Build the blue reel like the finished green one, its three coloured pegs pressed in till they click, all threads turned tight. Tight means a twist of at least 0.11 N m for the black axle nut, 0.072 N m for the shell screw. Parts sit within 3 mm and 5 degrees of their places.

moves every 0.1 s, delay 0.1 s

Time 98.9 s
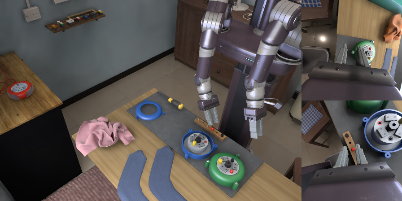C542 R584729463528580447412500453026e571615504 L619706424512585449425475439029e623588462

R502504499
R502504499
R501504499
R501504499
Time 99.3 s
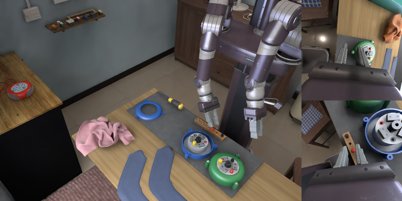C542 R584732462528580447412500453026e571617503 L619706424512585449425475439029e623588462

R501504499
R501504500
R501504500
R501504500
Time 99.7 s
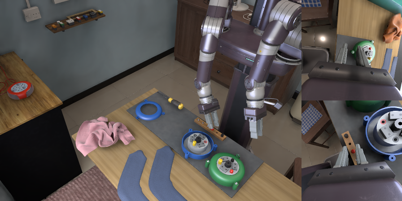C542 R584734462528580447412500453026e571619503 L619706424512585449425475439029e623588462

R501504500
R501502500
hold
hold
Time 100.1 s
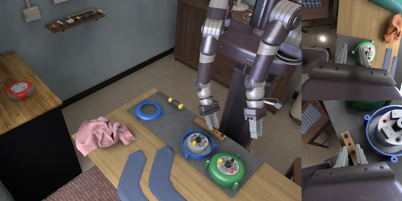C542 R585735461528580447412500453026e572621502 L619706424512585449425475439029e623588462

R500500502500500500481
hold
hold
hold
R501495501
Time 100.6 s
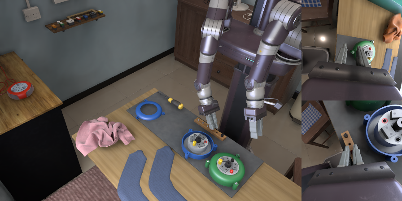C542 R585735462528580447412500453012e571621502 L619706424512585449425475439029e623588462

R501484501
R499472499500501500500
R495467492501504500500
R490467482501509500500
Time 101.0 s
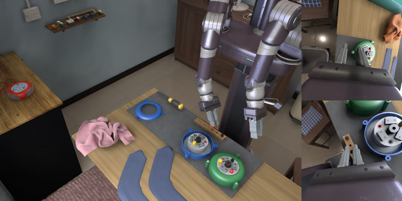C542 R584725460527580447410500456012e572611503 L619706424512585449425475439029e623588462

R482474467501516501500
R476483457501521501500
R475494456500521500500
R478503461499518500500
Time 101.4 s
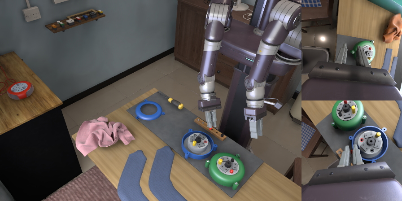C542 R574718443511581443402501482012e574606500 L619706424512585449425475439029e623588462

R484508473498512501500
R491508485498506501500
R496505494
hold
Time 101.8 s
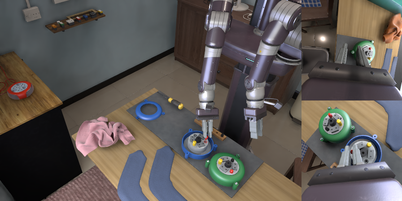C542 R570721435504580440400500494012e575611497 L619706424512585449425475439029e623588462

hold
hold
hold
R500502501
R500504501500501500500
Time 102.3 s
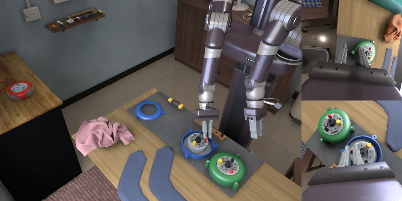C542 R569722435504580440400500494012e575612497 L619706424512585449425475439029e623588462

R500504501
R501503502
R501502502
R500502501
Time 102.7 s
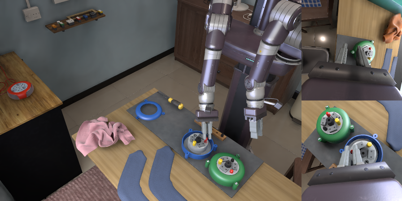C542 R570723435503580440400500495012e575614497 L619706424512585449425475439029e623588462

hold
R500501501
R500502501
R500502501
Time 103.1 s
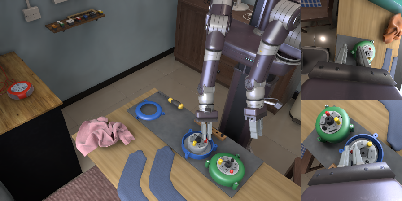C542 R570724435503580440400500494012e575615497 L619706424512585449425475439029e623588462

R500503501
R500499501
hold
hold
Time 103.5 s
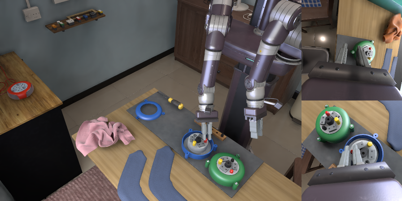C542 R569724435503580440400500495012e575615497 L619706424512585449425475439029e623588462

hold
hold
hold
hold
R501498501
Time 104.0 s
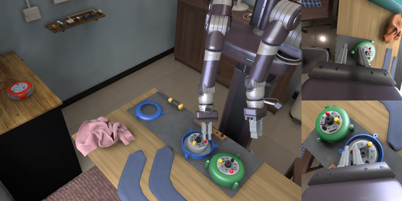C542 R569724435503580440400500495012e575615497 L619706424512585449425475439029e623588462

hold
R501499502
R501500502
R501501501
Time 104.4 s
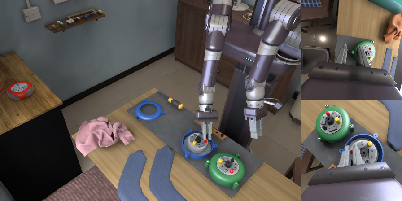C542 R570724435503580440400500495012e575615497 L619706424512585449425475439029e623588462

hold
R500500501
hold
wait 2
R500502501
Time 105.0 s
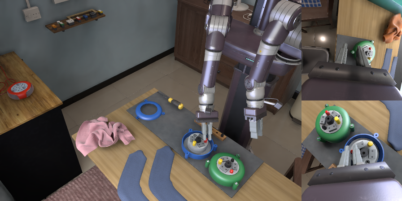C542 R570725435503580440400500495012e575615497 L619706424512585449425475439029e623588462

R500504501
R500504501
R501504501
hold
